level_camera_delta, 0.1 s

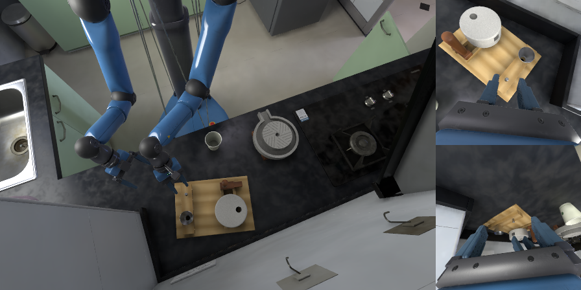R -313 876 177, 52 82 -23, 41 0 91, 94. L -153 893 130, 33 82 -46, -81 0 -58, 40. Base. Camera 1036, 0 95 32, 100 0 0

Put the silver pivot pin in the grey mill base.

R500519500 L500520501 B500500500
